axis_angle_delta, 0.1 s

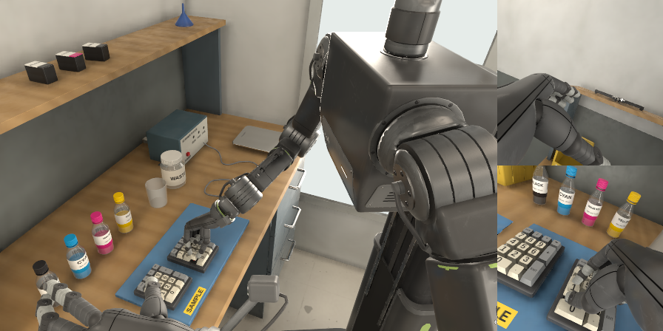R 403 -85 59, 17 35 -92, 90 -44 0, 4, tips 13 27 104, 13 50 106, 6 37 59, -8 34 53, -18 33 47. L 446 283 423, 51 -82 -26, -82 -38 -42, 81, tips 13 10 103, 18 -89 104, 3 -89 105, -11 -90 102, -24 -88 86. Base. Camera 323 513 732, -7 -82 -57, -100 6 3

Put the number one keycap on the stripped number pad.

right position: 0.0 0.0 -0.3; rotation: -0.02 0.04 -1.00 1.5; gripper: 0.0; thumb: 0.0 0.4 -0.1; index: 0.1 -0.3 -0.1; middle: 0.0 0.0 0.0; ring: 0.0 0.0 0.0; little: 0.0 0.0 0.0
left position: 0.0 0.0 0.0; rotation: -0.18 -0.98 -0.03 0.1
base: 0.0 0.0 0.0
